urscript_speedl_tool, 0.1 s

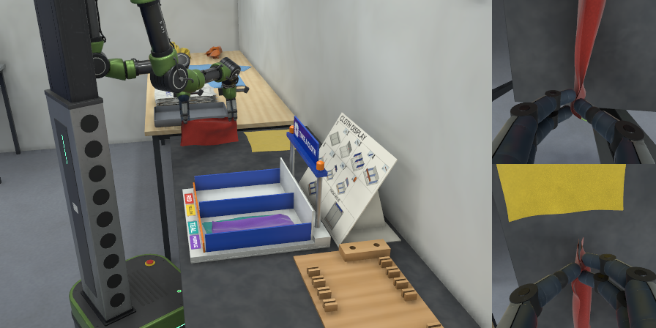R -75 669 2004, 7 100 0, 15 -1 -99, 0, tips 0 -1 143, 12 18 144, -12 12 146. L -273 669 1978, 0 100 1, 15 1 -99, 0, tips 0 9 145, 12 -6 147, -12 -8 147. Base. Camera 795, -1 41 91, 100 2 0

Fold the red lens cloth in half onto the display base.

speedl(in_tool([0.024, 0.046, -0.099, 0.02, 0.15, -0.04]), a=5) # right
rq_move(255) # right
set_thumb([0.000, 0.000, 0.000]) # right
set_index([0.000, 0.000, 0.000]) # right
set_middle([0.000, 0.000, 0.000]) # right
speedl(in_tool([0.010, 0.048, -0.100, 0.05, -0.03, -0.04]), a=5) # left
rq_move(255) # left
set_thumb([0.000, 0.000, 0.000]) # left
set_index([0.000, 0.000, 0.000]) # left
set_middle([0.000, 0.000, 0.000]) # left
set_base([0.000, 0.000, 0.00])
